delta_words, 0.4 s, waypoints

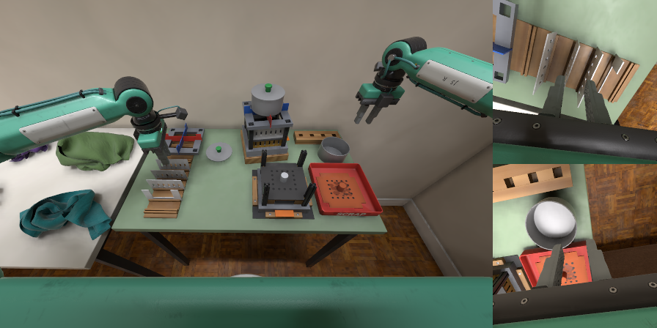R 413 387 525, 0 100 0, 100 0 -1, 30. L -259 429 386, 1 100 0, 15 0 -99, 26. Base. Head 0 50. Camera 572, 0 77 64, 100 0 0

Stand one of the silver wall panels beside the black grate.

R right 1 down 1 tipaway 1 L left 45 down 46 away 6 cw 10 B500500500
